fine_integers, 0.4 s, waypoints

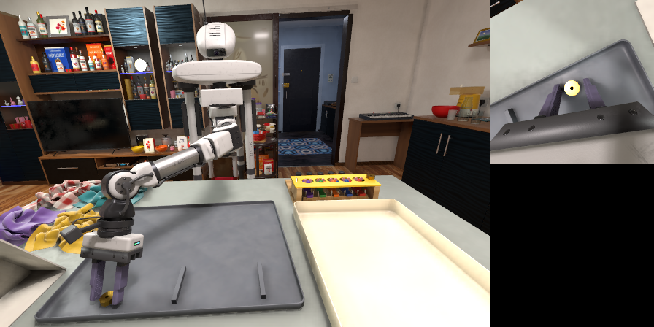R 924 -358 21, 42 -19 -89, -42 -91 -1, 42. Base. Camera 1324 -145 411, -92 21 -33, 23 97 -4
92351,-35764,2132,28925,-6459,7009,4230,0,0,0

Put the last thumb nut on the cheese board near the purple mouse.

92410,-35795,2148,28908,-6452,7003,45,-5,3,0
